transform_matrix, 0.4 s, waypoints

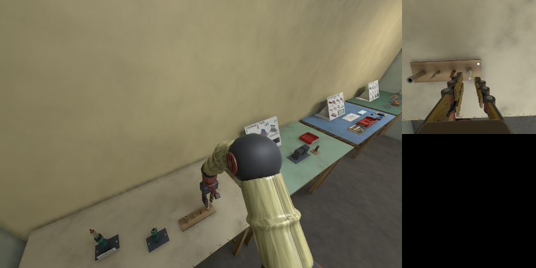R 515 23 110, -1 0 -100, 29 -96 0, 26. Base. Camera 62 172 933, 80 -18 -58, -22 -98 0
matrix: 0.956 0.293 -0.007 0.515 0.293 -0.956 -0.003 0.023 -0.008 0.001 -1.000 0.110; gripper: 0.026
base: 0.000 0.000 0.000

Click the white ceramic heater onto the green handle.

matrix: 0.956 0.293 -0.006 0.516 0.293 -0.956 -0.003 0.022 -0.007 0.001 -1.000 0.044
